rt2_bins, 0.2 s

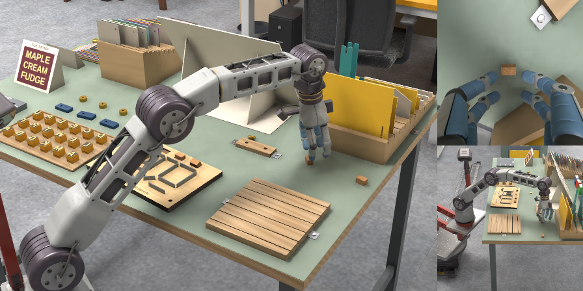R 1019 -49 881, 13 -6 -99, 36 93 -1, 35, tips 18 -26 147, 18 26 147, -18 25 147, -18 -25 147. Base. Camera 124 -1143 1758, 41 74 -53, 87 -50 -3

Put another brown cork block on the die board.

0 127 127 122 128 130 127 184 128 128 128 128 128 128 128 128 128 128 128 128 128 128 128
